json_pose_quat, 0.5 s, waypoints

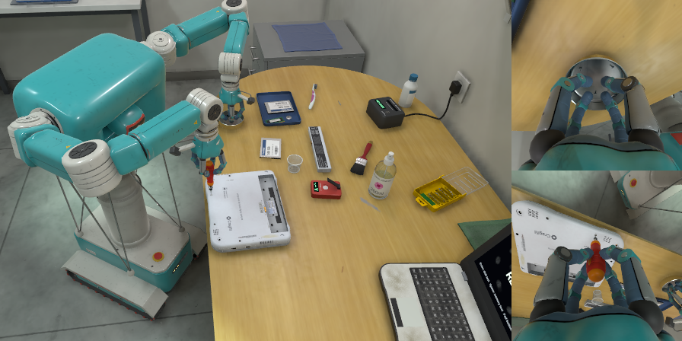R 468 -77 886, -1 2 -100, -18 98 2, 17, tips 0 -16 121, 14 0 122, 0 14 122, -16 0 122. L 333 293 775, 0 0 -100, 58 -82 0, 22, tips 0 17 123, 17 0 123, 0 -18 124, -17 0 123. Base. Camera 921 -764 1674, -30 65 -69, 90 44 3
{"right": {"position": [0.468, -0.077, 0.886], "rotation": [0.002, 0.093, -0.996, -0.012], "gripper": 0.017, "thumb": [0.000, -0.016, 0.121], "index": [0.014, 0.000, 0.122], "middle": [0.000, 0.014, 0.122], "ring": [-0.016, 0.000, 0.122]}, "left": {"position": [0.333, 0.293, 0.775], "rotation": [0.001, -0.953, -0.302, 0.002], "gripper": 0.022, "thumb": [0.000, 0.017, 0.123], "index": [0.017, 0.000, 0.123], "middle": [0.000, -0.018, 0.124], "ring": [-0.017, 0.000, 0.123]}, "base": [0.000, 0.000, 0.000]}

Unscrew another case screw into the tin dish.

{"right": {"position": [0.470, -0.075, 0.883], "rotation": [-0.005, -0.470, -0.883, -0.011], "gripper": 0.002, "thumb": [0.000, 0.014, 0.098], "index": [-0.025, 0.007, 0.086], "middle": [0.005, -0.026, 0.084], "ring": [0.024, 0.007, 0.087]}, "left": {"position": [0.332, 0.292, 0.775], "gripper": 0.021, "thumb": [0.000, 0.018, 0.124], "middle": [0.000, -0.018, 0.123], "ring": [-0.018, 0.000, 0.124]}}
